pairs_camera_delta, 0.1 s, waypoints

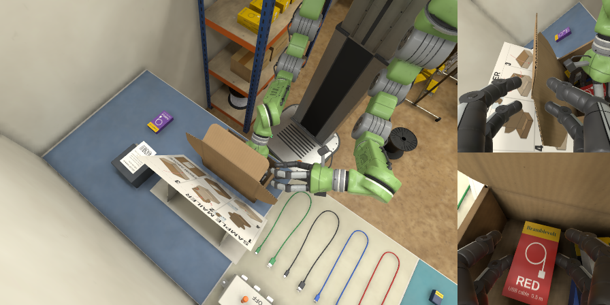R 69 91 960, -25 86 45, -93 -34 13, 82, tips 18 -49 146, 18 49 146, -18 34 146, -18 -34 146. L 139 62 727, -90 -7 42, 43 -25 87, 31, tips 18 24 147, 18 -23 147, -18 -23 147, -18 24 147. Base. Camera 1763, 2 -41 -91

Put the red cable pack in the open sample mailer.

R: position x=+0 y=+0 z=+2 rotation rx=+0.1 ry=+0.0 rz=-0.1 grip=+1 thumb thumb_x=+0 thumb_y=+0 thumb_z=+0 index index_x=+0 index_y=+0 index_z=+0 middle middle_x=+0 middle_y=-1 middle_z=+0 ring ring_x=+0 ring_y=-1 ring_z=+0 | L: position x=+2 y=+28 z=+5 rotation rx=+6.8 ry=+8.6 rz=-11.8 grip=-1 thumb thumb_x=+0 thumb_y=+0 thumb_z=+0 index index_x=+0 index_y=-1 index_z=+1 middle middle_x=+0 middle_y=+0 middle_z=+0 ring ring_x=+0 ring_y=+0 ring_z=+0 | base forward=-1 left=+0 turn_left=+0.0
